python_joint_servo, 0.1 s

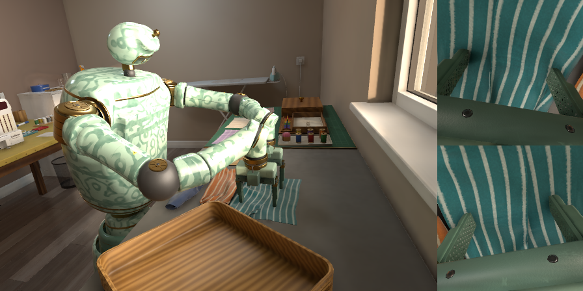R joints 84 21 -73 87 110 -114 12, 554 -69 14, -1 8 -100, 100 -4 -1, 91. L joints 92 17 -85 83 112 -105 8, 556 43 14, -1 -6 -100, -100 0 1, 97. Torso joints 199. Base. Camera 718 -804 454, -33 89 -33, 94 32 -8
right.servo_j([1.466, 0.365, -1.281, 1.520, 1.921, -1.992, 0.214])
right.gripper.move(0.091)
left.servo_j([1.605, 0.299, -1.478, 1.449, 1.961, -1.829, 0.140])
left.gripper.move(0.097)
torso.move(0.199)
base.move(0.000, 0.000, 0.000)

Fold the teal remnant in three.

right.servo_j([1.466, 0.361, -1.279, 1.501, 1.930, -1.993, 0.202])
right.gripper.move(0.095)
left.servo_j([1.604, 0.294, -1.478, 1.430, 1.971, -1.833, 0.129])
left.gripper.move(0.102)
